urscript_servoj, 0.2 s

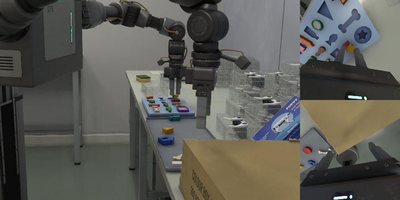R joints 110 22 -114 87 -75 19 154, 581 -206 204, 0 0 -100, 0 -100 0, 110. L joints 101 80 -121 71 -71 9 46, 370 710 66, 0 -1 -100, 58 81 -1, 29. Torso joints 687. Camera 656 -1138 452, -21 95 -22, 98 22 2
servoj([1.9133, 0.3801, -1.9820, 1.5100, -1.3105, 0.3335, 2.6792]) # right
rq_move(0) # right
servoj([1.7591, 1.3993, -2.1204, 1.2419, -1.2393, 0.1535, 0.8095]) # left
rq_move(187) # left
set_torso([0.687])

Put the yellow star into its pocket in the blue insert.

servoj([1.7059, 1.3812, -2.1346, 1.0680, -1.1997, 0.2260, 0.6825]) # left
rq_move(255) # left
